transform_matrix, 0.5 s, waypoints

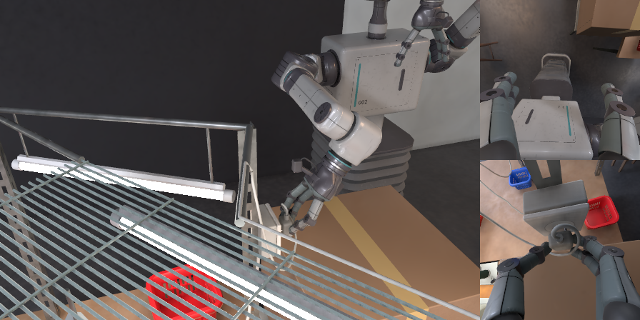R 683 -579 1232, 3 -60 -80, -99 9 -10, 28, tips 0 -21 144, 12 25 147, -12 24 147. L 336 -53 1442, 0 0 -100, 0 -100 0, 126, tips 0 75 145, 12 -74 147, -12 -74 147. Camera 1371 -860 1816, -84 21 -50, 26 97 -3
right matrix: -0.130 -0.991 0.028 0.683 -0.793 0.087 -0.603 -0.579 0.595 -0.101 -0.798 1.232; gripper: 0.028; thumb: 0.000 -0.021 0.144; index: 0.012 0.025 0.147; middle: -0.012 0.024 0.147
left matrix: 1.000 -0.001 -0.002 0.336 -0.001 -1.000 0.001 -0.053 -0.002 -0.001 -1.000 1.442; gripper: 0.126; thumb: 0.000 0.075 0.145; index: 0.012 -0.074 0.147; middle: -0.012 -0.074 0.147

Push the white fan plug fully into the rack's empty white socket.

right matrix: -0.132 -0.991 0.030 0.683 -0.791 0.087 -0.606 -0.595 0.598 -0.104 -0.795 1.233; gripper: 0.013; thumb: 0.000 0.009 0.129; index: 0.012 -0.003 0.136; middle: -0.012 -0.003 0.136
left matrix: 1.000 -0.001 -0.001 0.336 -0.001 -1.000 0.001 -0.053 -0.001 -0.001 -1.000 1.442
